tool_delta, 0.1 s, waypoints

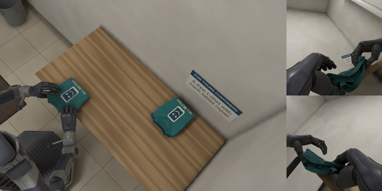R -286 1347 466, -11 53 84, -8 -85 52, 3, tips 17 42 122, 22 60 126, 5 60 125, -13 56 122, -28 56 109. L -356 1343 545, 95 31 -7, -31 95 2, 59, tips 18 -12 127, 21 -83 127, 4 -89 125, -13 -93 121, -28 -93 108. Base. Camera 2163, 9 92 39, 100 -10 0

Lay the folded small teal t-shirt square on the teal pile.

R500500500500501500497t502523489i498482493m500492496r501498500l500500500 L500497498499500500483t499483496i500505499m500505499r500506500l500504501 B500500500
